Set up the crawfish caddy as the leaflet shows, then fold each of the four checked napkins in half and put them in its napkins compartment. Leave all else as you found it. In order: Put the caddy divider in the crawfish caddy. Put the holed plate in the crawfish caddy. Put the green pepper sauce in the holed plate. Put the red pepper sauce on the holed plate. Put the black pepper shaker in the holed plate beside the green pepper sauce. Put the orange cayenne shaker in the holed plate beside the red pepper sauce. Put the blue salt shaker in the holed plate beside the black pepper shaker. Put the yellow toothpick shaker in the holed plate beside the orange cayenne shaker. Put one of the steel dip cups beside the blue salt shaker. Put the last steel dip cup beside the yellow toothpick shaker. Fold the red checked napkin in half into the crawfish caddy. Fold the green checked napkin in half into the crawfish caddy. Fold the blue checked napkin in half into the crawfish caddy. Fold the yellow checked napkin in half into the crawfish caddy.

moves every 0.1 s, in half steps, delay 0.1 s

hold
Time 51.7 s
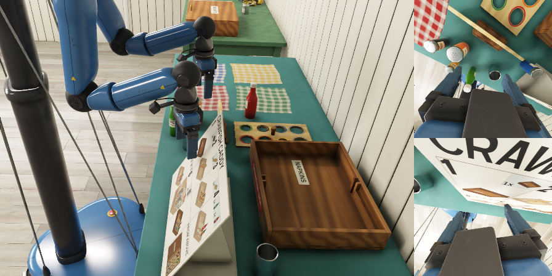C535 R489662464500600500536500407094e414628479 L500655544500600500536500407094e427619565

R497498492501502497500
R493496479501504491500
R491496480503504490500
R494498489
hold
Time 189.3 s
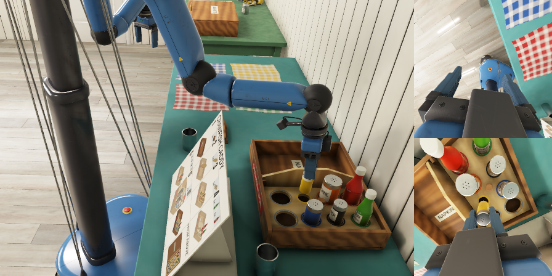C535 R578667443513599496463501407030e497610477 L434655659500600500579500439094e404618588

hold
hold
hold
hold
R500502500
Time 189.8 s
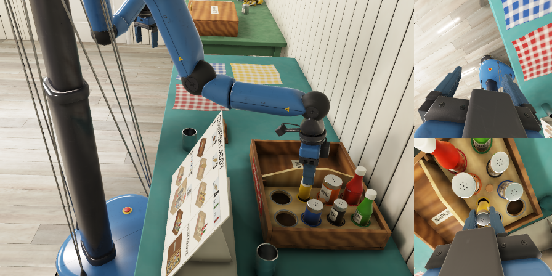C535 R578671443513599495463500407030e497610477 L434655659500600500579500439094e404618588

R504504502500502500500
R504506502
R502508500
R500510500
R500510500
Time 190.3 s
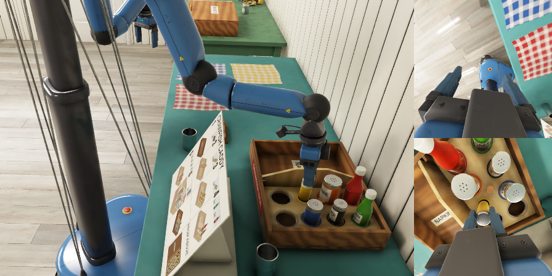C535 R579673443513599495463500407030e498610477 L434655659500600500579500439094e404618588

R500510500
R500510500
R500510500
R500510500
R500510500
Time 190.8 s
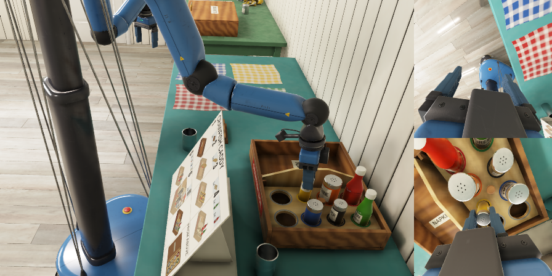C535 R579676443513599495463500407030e498610477 L434655659500600500579500439094e404618588

R498510500
R498510500
R500510500
R500508498
R500510500
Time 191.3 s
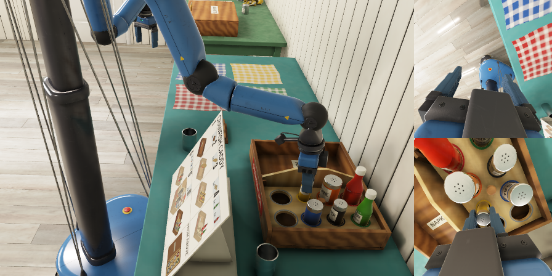C535 R579679443513599495463500407030e498610477 L434655659500600500579500439094e404618588

R500510500
R500510500
R498510500
R498510500
R500510500
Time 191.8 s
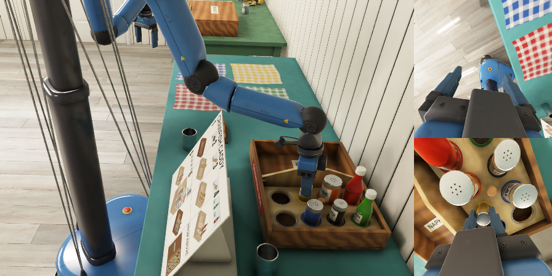C535 R579682443513599495463500407030e499610476 L434655659500600500579500439094e404618588

R500510500
R500510500
R500500500
hold
hold
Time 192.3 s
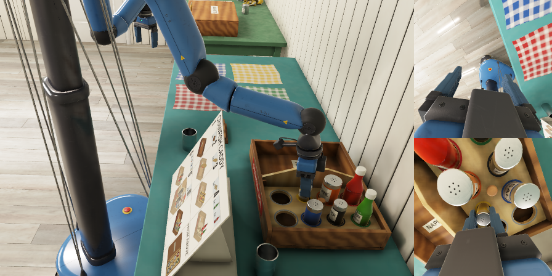C535 R579683444513599495463500407030e499609476 L433655659500600500579500439094e404618588

hold
hold
hold
R498500500500500500515
hold
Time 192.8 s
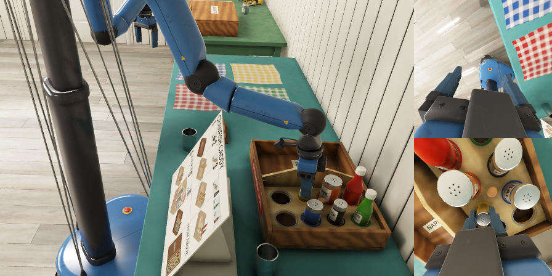C535 R579683443513599495463500407030e499610476 L434655659500600500579500439094e404618588

R500500500
hold
hold
hold
R498480500
R494458501
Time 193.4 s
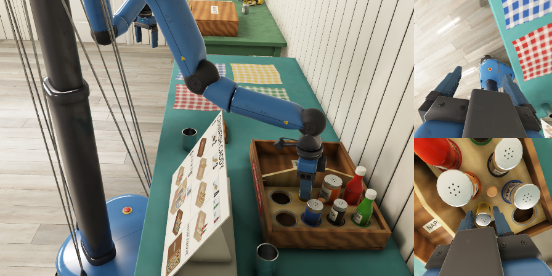C535 R579683443513599495463500407045e499610476 L434655659500600500579500439094e404618588

R488440499
R488430497
R492454497
R496486498
hold
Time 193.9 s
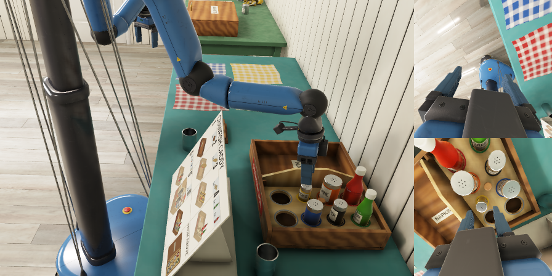C535 R577669443513599495462500407045e495611477 L434655659500600500579500439094e404618588

hold
hold
hold
R493496489502506502531
R483492476502512502500
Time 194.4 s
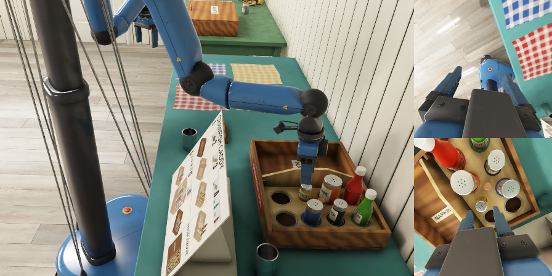C535 R577669443513599495462500407045e495611477 L434655659500600500579500439094e404618588

R476488462502520504500
R469488453503526506500
R466490449503528506500
R466494449503528506500
R466498449502528504500
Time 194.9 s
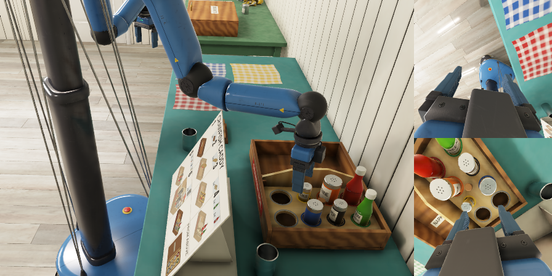C535 R570666432508600495445501417075e495611474 L434655659500600500579500439094e404618588

R468502449502528502500
R468504449502528502500
R468504449502528502500
R468504449502528502500
R468506449502528504500
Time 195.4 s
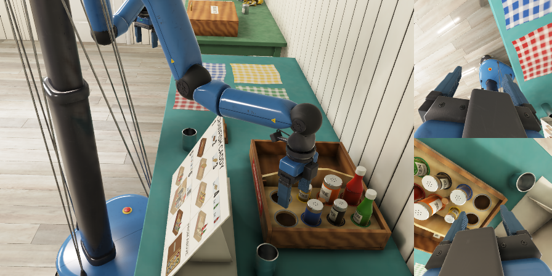C535 R561667418505600497424501435076e494610468 L434655659500600500579500439094e404618588

R468506449502528504500
R468504449502528502500
R468504449502528502500
R468504449502528502500
R468504449502528502500
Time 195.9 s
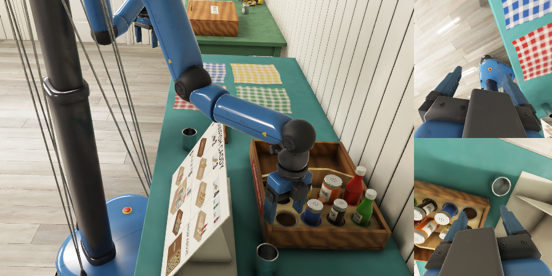C535 R552669404502600499409501458076e494607461 L434655659500600500579500439094e404618588

R469508451502528502500
R473520457500524502500
R478534468500518502500
R488538483500510500500
R495536494
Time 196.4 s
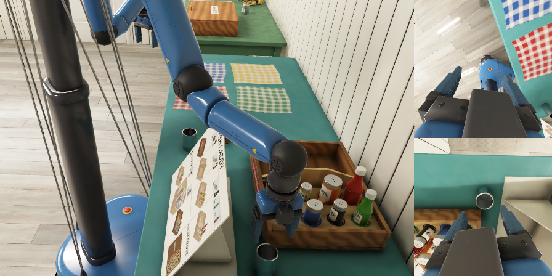C535 R544674392500600500402500481076e494604453 L434655659500600500579500439094e404618588

R500520500
hold
R500500500
R500500500
hold
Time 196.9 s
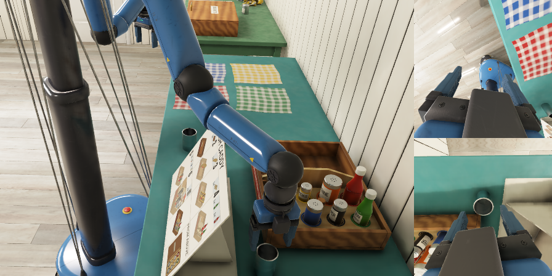C535 R543679391500600500402500482076e494603452 L434655659500600500579500439094e404618588

hold
R500508500
R500518500
R500526500
R500532498500500502500
R498536498
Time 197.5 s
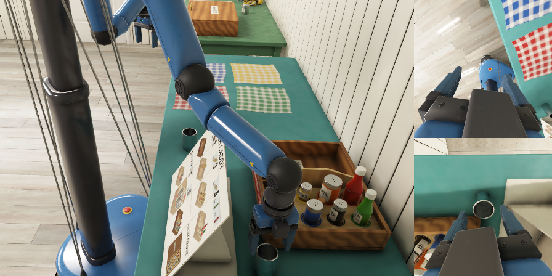C535 R543683391500600500402500482076e495602451 L434655659500600500579500439094e404618588

R500534498
R498528500
R500518500
R498510500
hold
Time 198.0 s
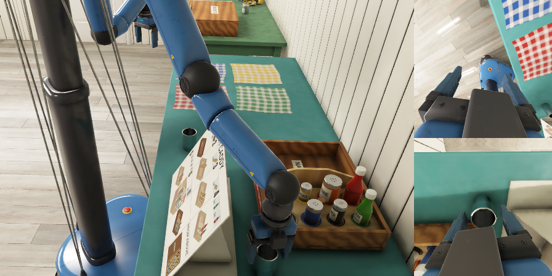C535 R543691391499600500402499482076e498599447 L434655659500600500579500439094e404618588

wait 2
R500500500500500500460
R500500500500500500460
R500498500500500500460
hold
R500500500500500500460
R500500500500500500460
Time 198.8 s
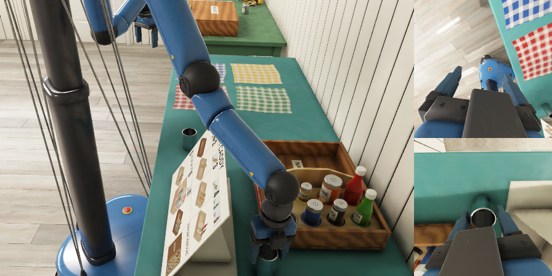C535 R543691391499600500402499482056e498599447 L434655659500600500579500439094e404618588

R500500500500500500490
R500500500500500500490
R500500500500500500490
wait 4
R500486500
R500468500
R500448500
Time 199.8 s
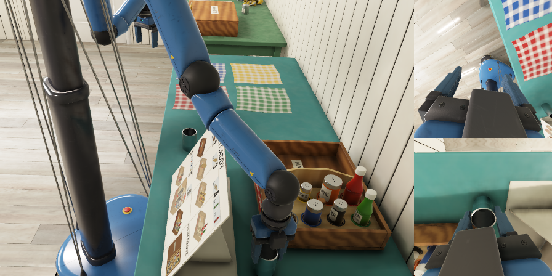C535 R543690390499600500402499482052e498599448 L434655659500600500579500439094e404618588

R500434500
R498430502
R500434504
R508446515500494500500
R517462528500484500500
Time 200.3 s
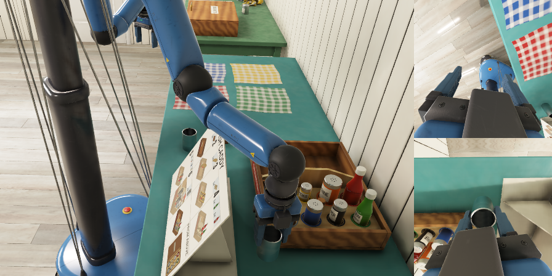C535 R543673391500600500402500482052e494604453 L434655659500600500579500439094e404618588

R525482544500478502500
R530494551500474502500
R530500555500472500500
R530500555502474500500
R530498553502474500500
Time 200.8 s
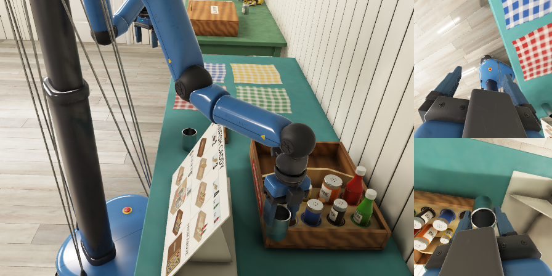C535 R550668403499600499408499462052e494607460 L434655659500600500579500439094e404618588

R530500553500472500500
R530500553500472500500
R530502553500474500500
R525516546500478500500
R518530532502484500500
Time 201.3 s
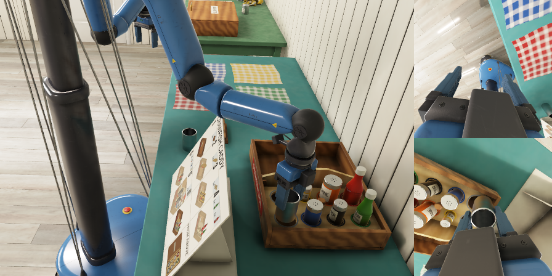C535 R559668418499600499421499439052e496609466 L434655659500600500579500439094e404618588

R510534515502492500500
R502530504
R500518500500498498500
hold
R498500500
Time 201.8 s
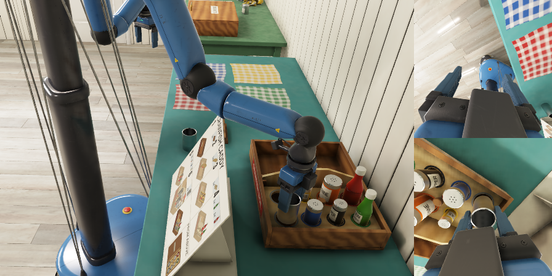C535 R561676422499600500426499433052e496609468 L434655659500600500579500439094e404618588

hold
hold
hold
hold
R500502500
R500508500500502502500
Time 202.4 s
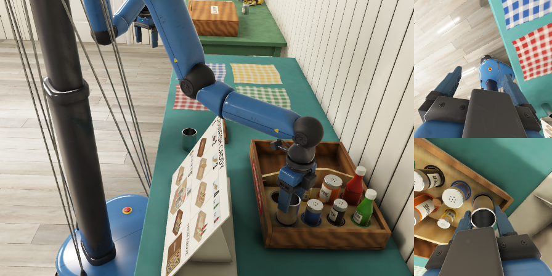C535 R561676422500600500426499433052e496609468 L434655659500600500579500439094e404618588

R500510500
R500510500
R500510500
R500510500
R498510500
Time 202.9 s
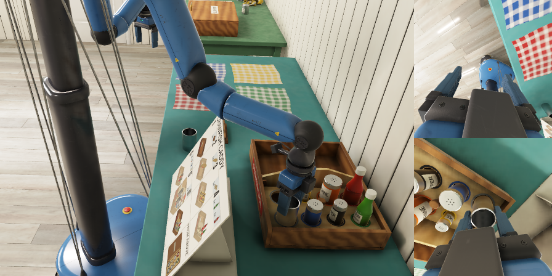C535 R561679422499600500425499433052e497608467 L434655659500600500579500439094e404618588

R498510500
R500510500
R500508500
R500508500
R500510500
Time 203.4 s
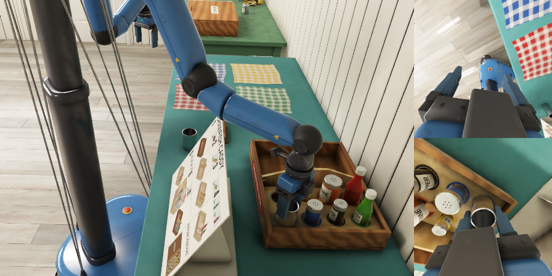C535 R561682422499600500425499433052e497608467 L434655659500600500579500439094e404618588

R500510500
R500510500
R500510500
R500510500
R500510500
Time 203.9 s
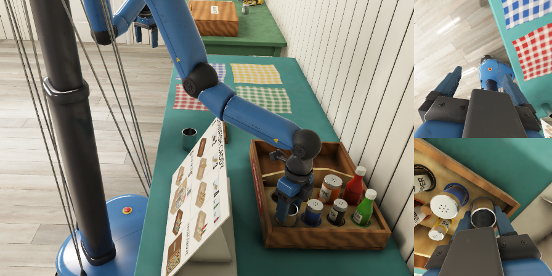C535 R561685422499600500425499433052e498608467 L434655659500600500579500439094e404618588

R500508500
R498510500
R498510500
R500498500
hold
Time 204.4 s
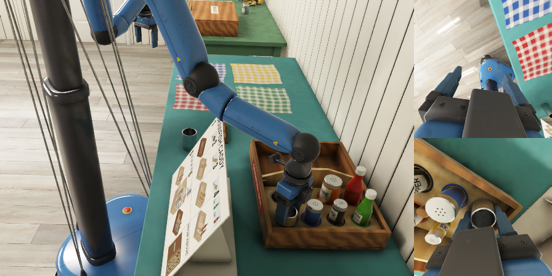C535 R561687422499600500425499433052e499607466 L433655659500600500579500439094e404618588

hold
hold
hold
hold
R498500500500500500511
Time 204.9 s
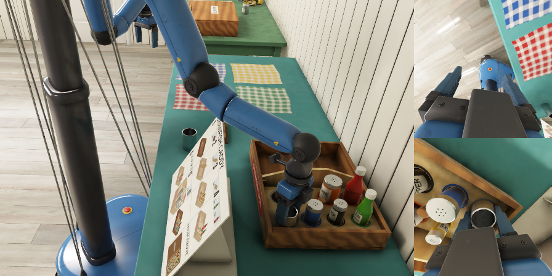C535 R561687422499600500425499433052e499607466 L434655659500600500579500439094e404618588

hold
hold
hold
hold
hold
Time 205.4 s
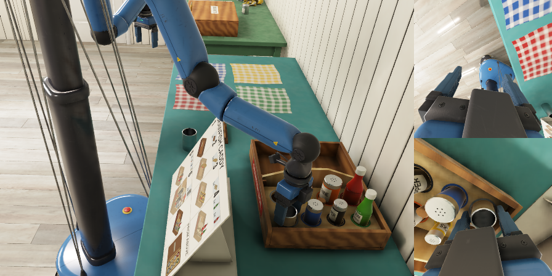C535 R561687422499600500425499433063e499607466 L434655659500600500579500439094e404618588

R500476500
R500450502
R499428508
R498416520500498500500
R496436553500492500500
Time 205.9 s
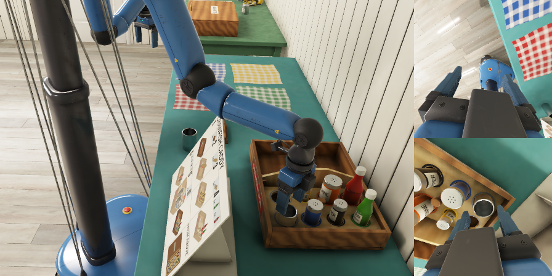C535 R561675424499600500426499433063e496609468 L434655659500600500579500439094e404618588

R493466583500488500500
R493488599500486500500
R493496603502484500500
R493500603502484500500
R491500604502486500500
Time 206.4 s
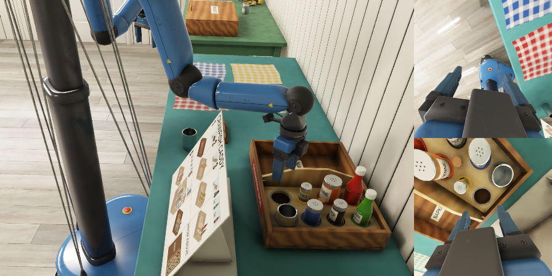C535 R559668448500600499435499424063e488614479 L434655659500600500579500439094e404618588

R489500602500486498500
R485500600500484498500
R475500599502484500500
R462502597502484502500
R456504593502482500500
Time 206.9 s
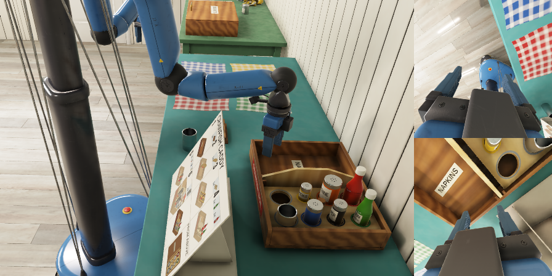C535 R554668476501600499446500416063e477617489 L434655659500600500579500439094e404618588

R456504591502482500500
R453504590502484500500
R451504590500482500500
R447504586500482500500
R438504577502482502500
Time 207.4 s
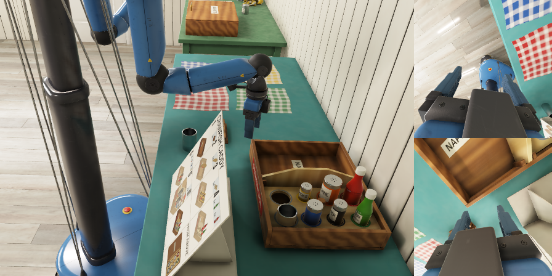C535 R541669501501600499462499408063e463619492 L434655659500600500579500439094e404618588

R422506559502484502500
R410508540502484500500
R403510529502484500500
R400510525502484502500
R400508527502484502500
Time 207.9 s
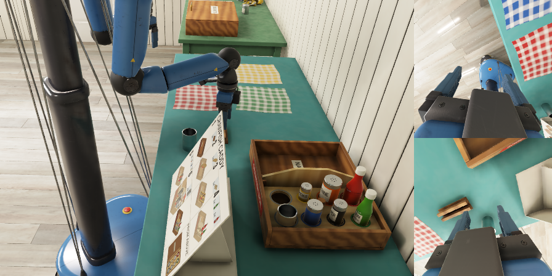C535 R518671515501600499477499403063e446617485 L434655659500600500579500439094e404618588

R402508527500484500500
R400510527500486500500
R408512526502486502500
R439526515502490502500
R472536505
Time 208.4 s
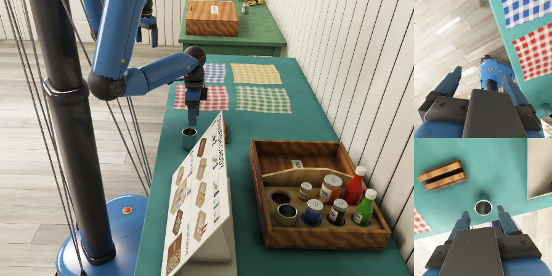C535 R492673522501600499491499400063e436611466 L434655659500600500579500439094e404618588

R490526503
hold
hold
hold
hold
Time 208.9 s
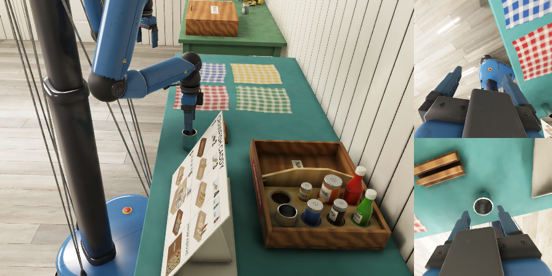C535 R490678522500600500491500400063e437610463 L434655659500600500579500439094e404618588

R500508500500498500511
R500518500
R500528500
R500536500
R500538500
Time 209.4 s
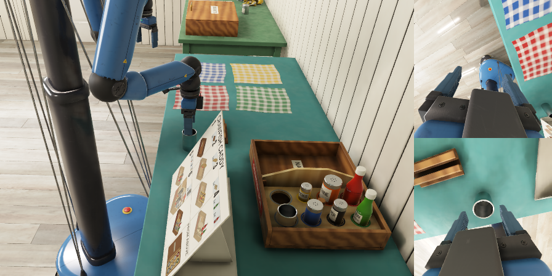C535 R490683522500600500492500400074e437610463 L434655659500600500579500439094e404618588

R502538500
R502530500
R500520500
R500510500
hold
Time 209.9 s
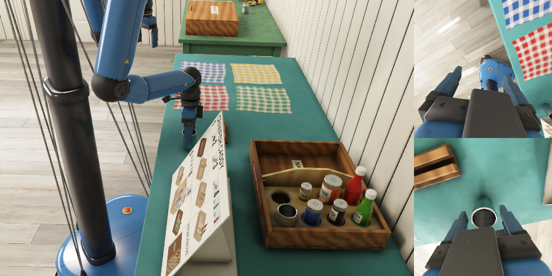C535 R490691522500600500492500400074e439611465 L434655659500600500579500439094e404618588

hold
R500498500500500500460
R500500500500500500460
R500500500500500500460
hold
R500500500500500500460
R500500500500500500490
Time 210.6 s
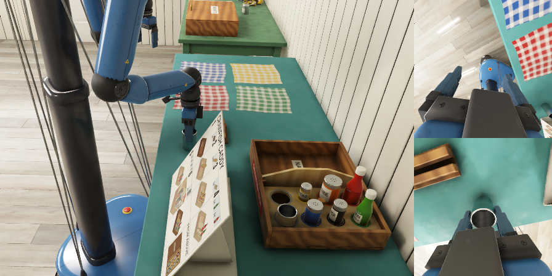C535 R490691522500600500492500400052e439611465 L434655659500600500579500439094e404618588

R500500500500500500490
R500500500500500500490
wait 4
R500478500
R504454498
R520438496500504502500
R544430495500506502500
R572444492500508500500
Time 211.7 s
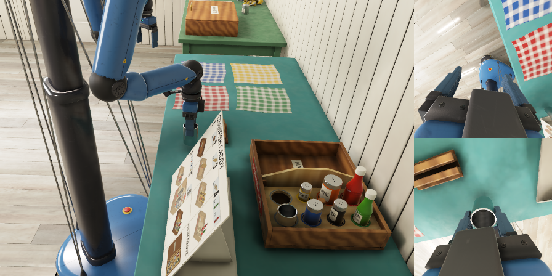C535 R492683522500600500491500400052e437611465 L434655659500600500579500439094e404618588

R589464488498510498500
R599474485498512500500
R601474485498512500500
R599474485498512498500
R596474480500512498500
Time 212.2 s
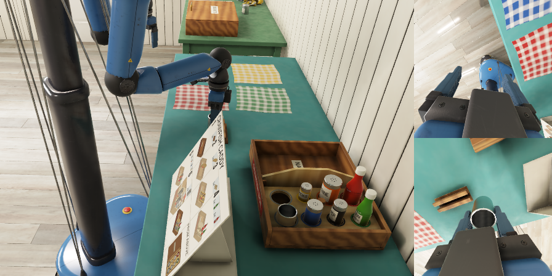C535 R516671519499600500481500402052e445616483 L434655659500600500579500439094e404618588

R586476463500514500500
R576478443498516500500
R569482428498518498500
R564484423500518498500
R562484421500516500500
